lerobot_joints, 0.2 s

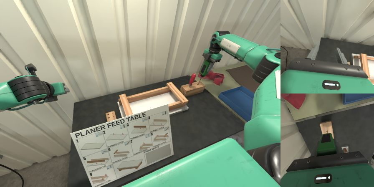R joints 97 62 -103 45 -83 88 75, 626 -726 228, -1 -1 -100, -100 4 0, 42. L joints 100 51 -102 120 -132 70 79, 644 210 282, 72 0 -70, -1 -100 -1, 60. Torso joints 711. Base. Head -20 45. Camera 133 -30 665, 67 -25 -71, -35 -94 0
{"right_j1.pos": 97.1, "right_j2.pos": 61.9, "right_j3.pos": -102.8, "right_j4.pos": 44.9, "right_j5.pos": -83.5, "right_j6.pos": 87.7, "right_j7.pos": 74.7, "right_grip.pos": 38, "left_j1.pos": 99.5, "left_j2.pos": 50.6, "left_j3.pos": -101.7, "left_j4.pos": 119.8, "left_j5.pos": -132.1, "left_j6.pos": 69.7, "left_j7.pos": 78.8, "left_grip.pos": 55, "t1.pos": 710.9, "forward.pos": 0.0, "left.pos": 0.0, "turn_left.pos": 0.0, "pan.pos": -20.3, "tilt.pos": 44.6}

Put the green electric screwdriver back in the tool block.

{"right_j1.pos": 95.9, "right_j2.pos": 61.9, "right_j3.pos": -102.6, "right_j4.pos": 45.0, "right_j5.pos": -83.2, "right_j6.pos": 86.7, "right_j7.pos": 74.7, "right_grip.pos": 29, "left_j1.pos": 99.5, "left_j2.pos": 50.6, "left_j3.pos": -101.7, "left_j4.pos": 119.8, "left_j5.pos": -132.1, "left_j6.pos": 69.7, "left_j7.pos": 78.8, "left_grip.pos": 55, "t1.pos": 711.0, "forward.pos": -0.1, "left.pos": -0.1, "turn_left.pos": 0.0, "pan.pos": -20.3, "tilt.pos": 44.6}
